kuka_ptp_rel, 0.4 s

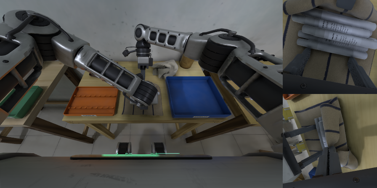R joints 81 2 -92 52 108 -103 -39, 437 -8 74, -51 1 -86, 86 0 -51, 2. L joints 91 7 -116 116 -123 76 119, 350 -10 18, 39 0 -92, 0 -100 0, 80. Torso joints 331. Base. Head 0 56. Camera 111 0 441, 56 0 -83, 0 -100 0

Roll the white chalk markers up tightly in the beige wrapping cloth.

R: PTP_REL {A1 -0.53, A2 -3.97, A3 -0.49, A4 -9.60, A5 -1.52, A6 -0.83, A7 -5.76}
R: GRIP(0.0)
L: PTP_REL {A1 0.63, A2 0.45, A3 -0.18, A4 -2.15, A5 0.88, A6 -1.74, A7 -2.33}
